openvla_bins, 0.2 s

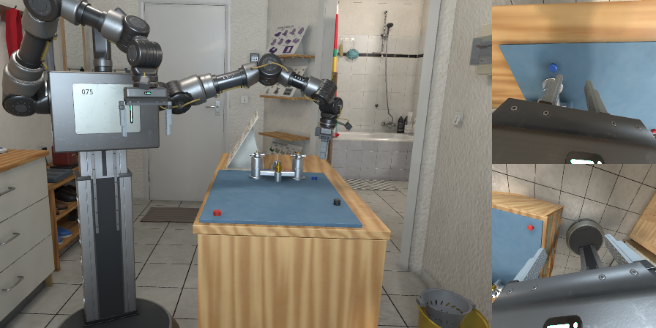R -279 -92 1091, -3 98 21, -90 7 -44, 110. L 320 -37 1621, -11 97 23, -27 19 -94, 42. Base. Camera 1292, 3 -98 -21

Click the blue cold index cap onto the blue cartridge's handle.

128 128 128 128 128 128 255 126 130 131 134 124 145 98 128 128 128
